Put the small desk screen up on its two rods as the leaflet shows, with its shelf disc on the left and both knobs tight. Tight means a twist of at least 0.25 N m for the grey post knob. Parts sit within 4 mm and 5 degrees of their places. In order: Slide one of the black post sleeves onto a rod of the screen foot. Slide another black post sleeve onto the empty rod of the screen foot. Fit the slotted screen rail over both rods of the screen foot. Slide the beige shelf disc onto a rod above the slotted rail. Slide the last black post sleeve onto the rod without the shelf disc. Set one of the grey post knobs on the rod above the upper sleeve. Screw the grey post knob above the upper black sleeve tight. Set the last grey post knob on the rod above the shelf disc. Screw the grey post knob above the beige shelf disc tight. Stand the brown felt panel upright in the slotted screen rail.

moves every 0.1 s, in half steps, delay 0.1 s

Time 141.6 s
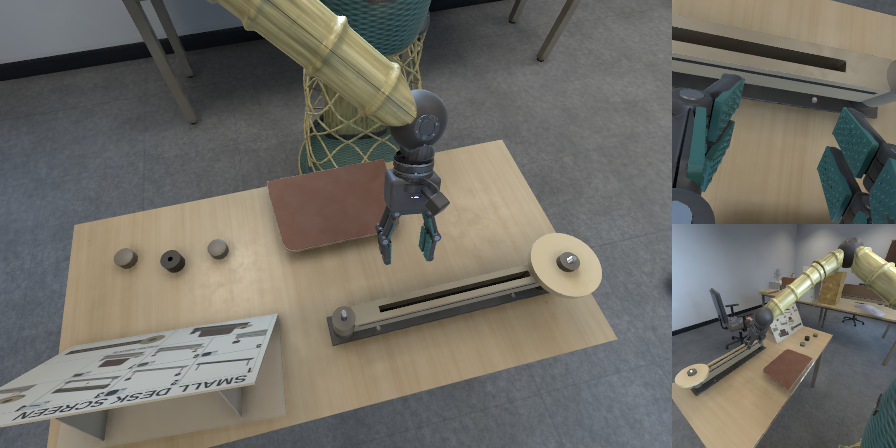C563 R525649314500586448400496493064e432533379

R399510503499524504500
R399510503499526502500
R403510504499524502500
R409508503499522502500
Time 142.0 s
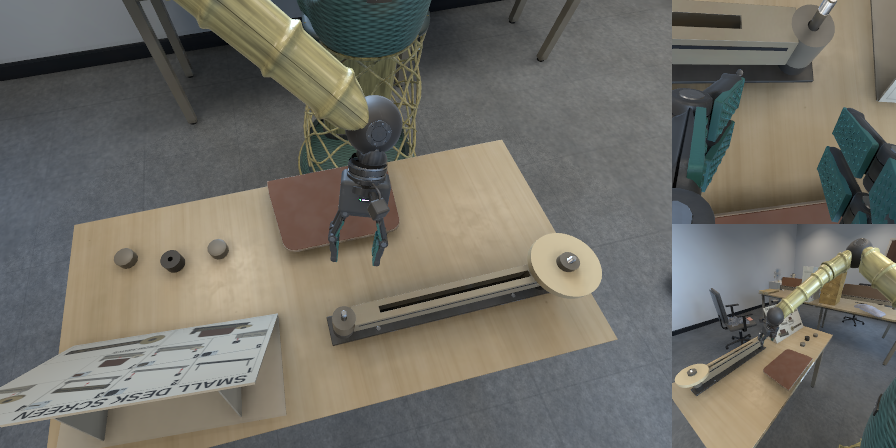C563 R503652314489585449401494511064e420533383

R408506505499524502500
R402506505499524502500
R412506505499522502500
R426504506497518500500
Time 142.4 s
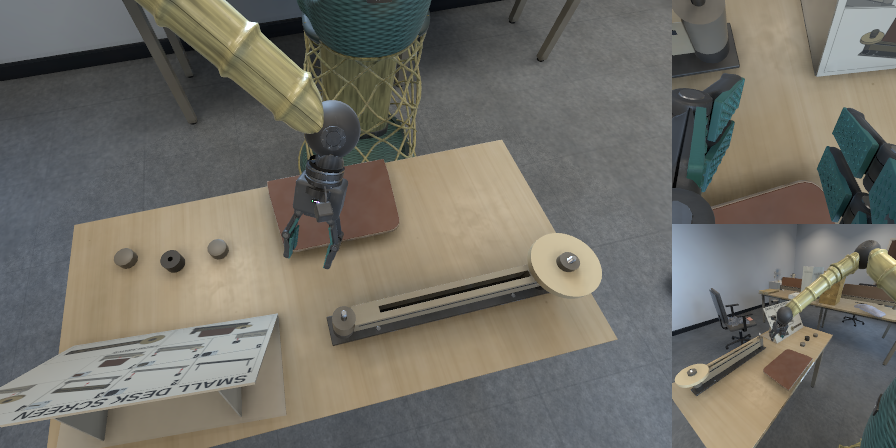C563 R482653315480585451404494528064e408534389

R426504506496518502500
R421504507497518500500
R424504506497518500500
R431502507497516500500
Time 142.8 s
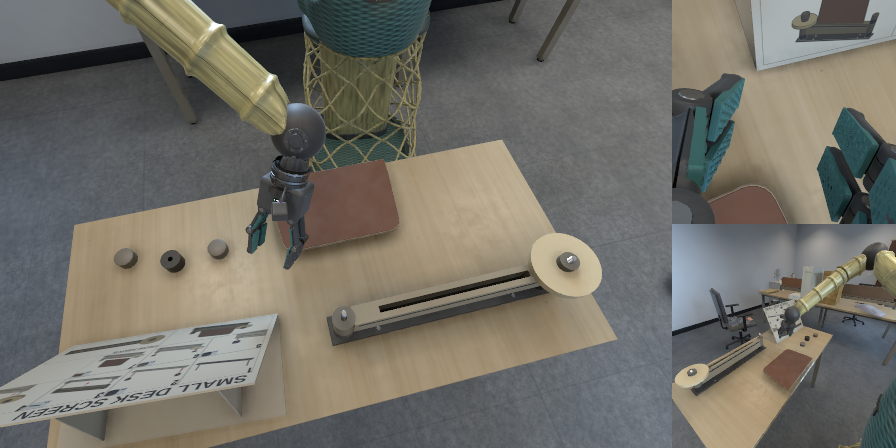C563 R465654316474584452409495541064e397535394

R425502508497516500500
R411500510498518499500
R399502513497520498500
R393504514496520499500
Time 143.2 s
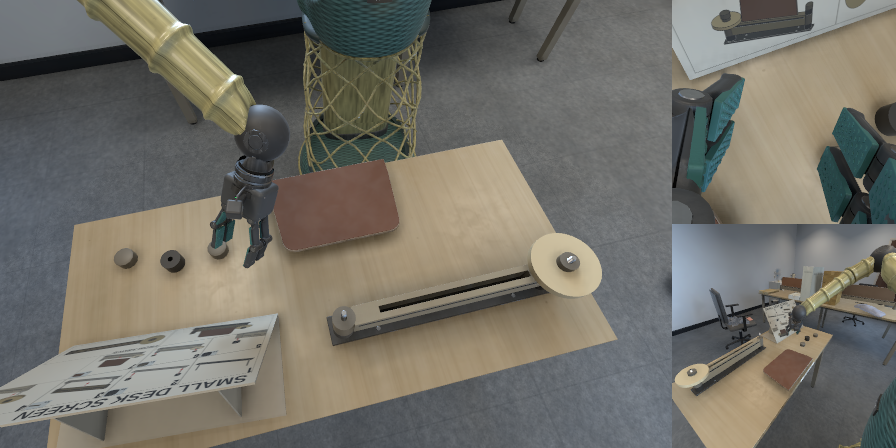C563 R447655318468583454415497553064e387537401

R393504514497520500500
R399506513498518499500
R406508513498516499500
R413512514497514500500
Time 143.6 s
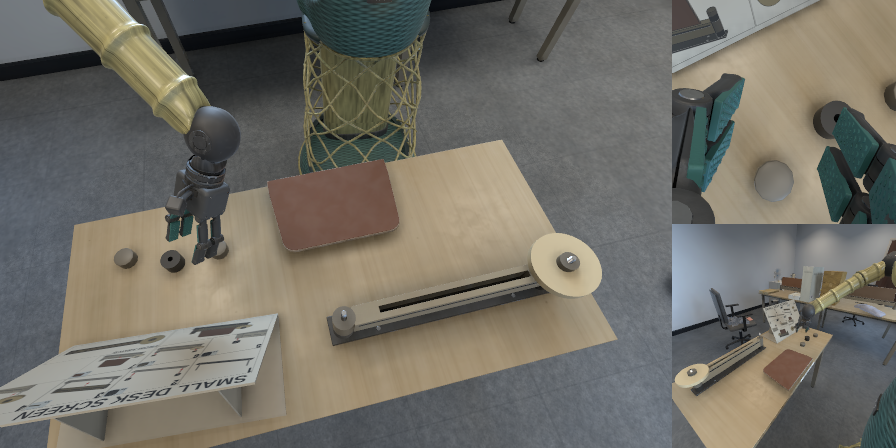C563 R423656321463582457423499564064e373541413

R427518512499510502500
R441524509500508500500
R456528505
R469526505
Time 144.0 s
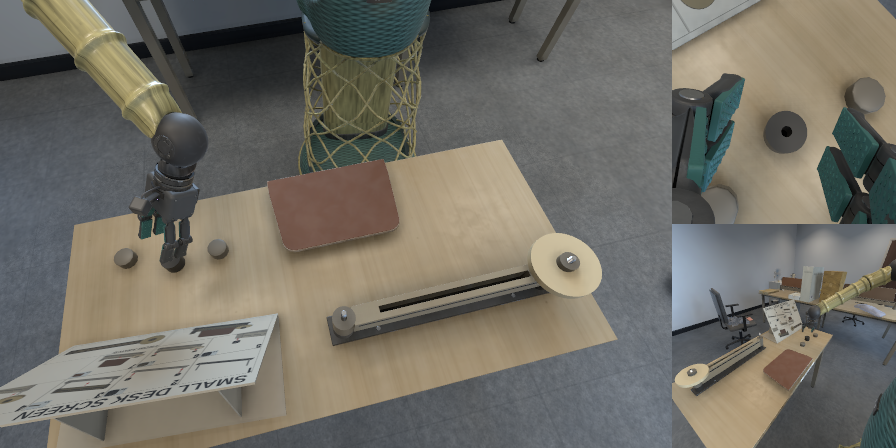C563 R408661323460582459428500570064e364546421

R485514504499500502500
hold
hold
hold
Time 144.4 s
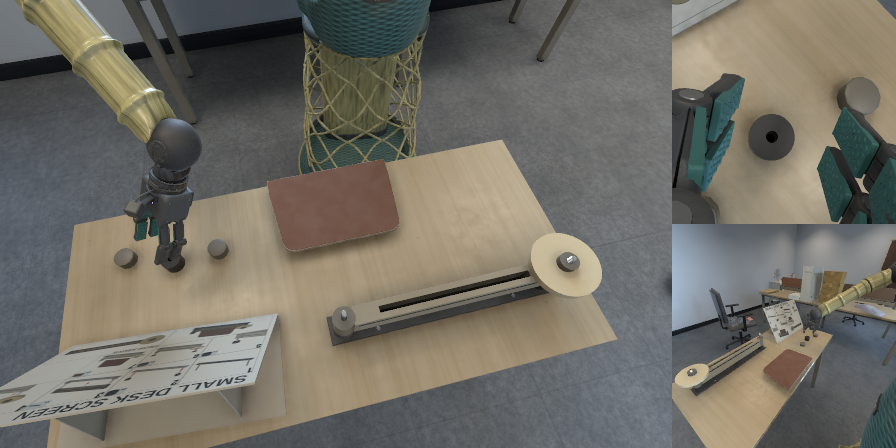C563 R405664324460582459428500570064e362549423

hold
hold
R498518499
R495538496
R491552491500498500500
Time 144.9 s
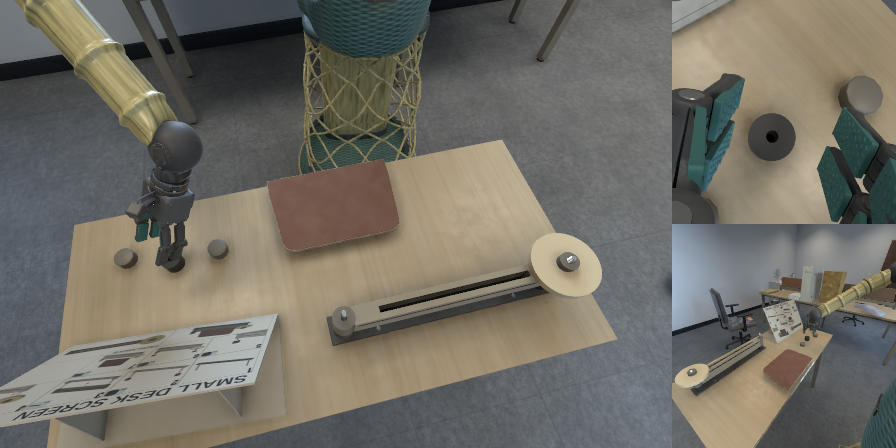C563 R405666323460582459428500570064e362549422

R493558490
R493554493
R496544495
R498526496
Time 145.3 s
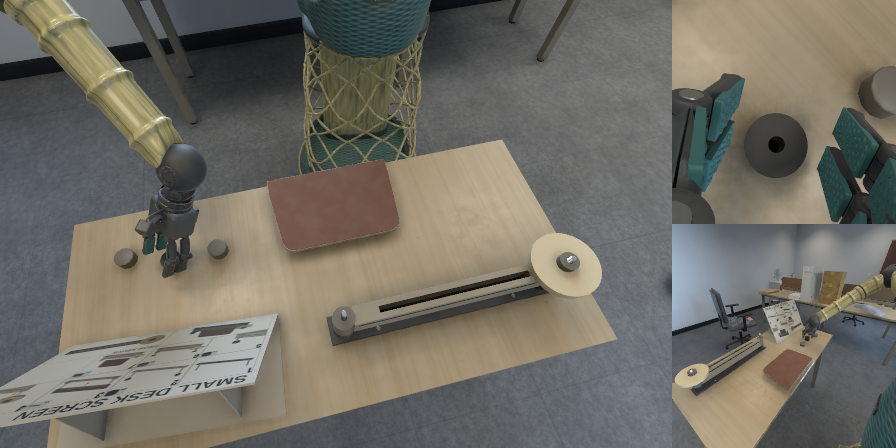C563 R403678321460582459428500569064e364554416

R498512499500500500468
hold
R502500501500502500500
hold
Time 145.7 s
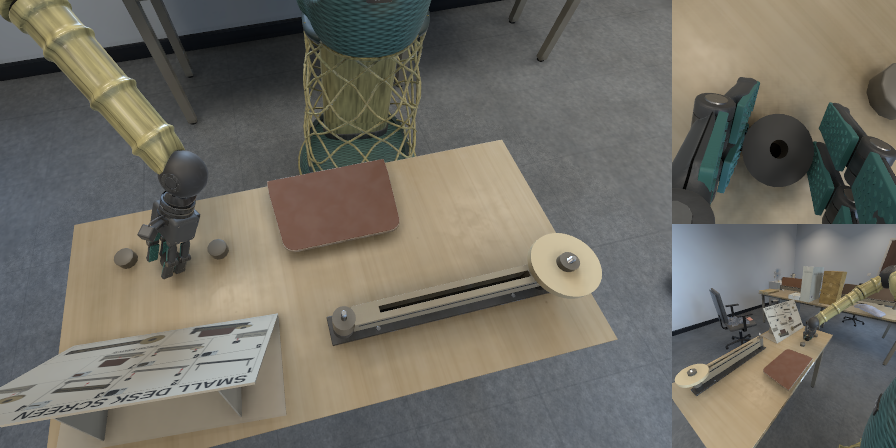C563 R402681321460582459428500569043e364556415

hold
hold
R500496500
R500478500
R502460501
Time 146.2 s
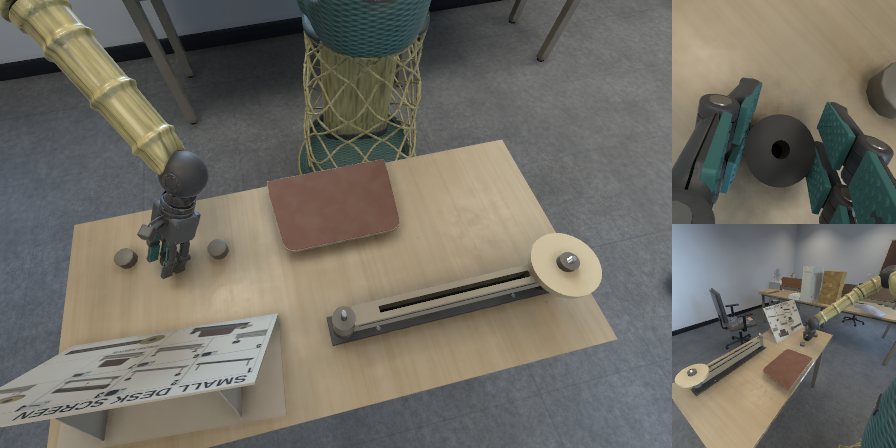C563 R402681321460582459428500570042e365556414

R502452501
R502456501
R503474500
hold
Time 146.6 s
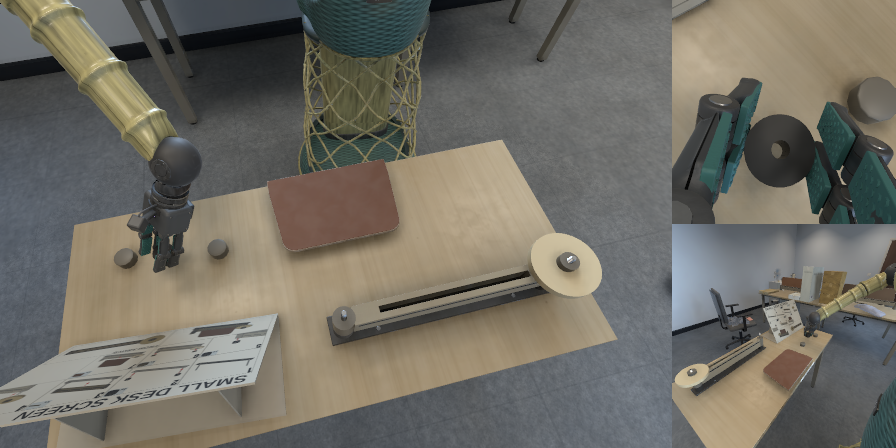C563 R403671321460582459428500570042e363552419

hold
R500498500
hold
hold
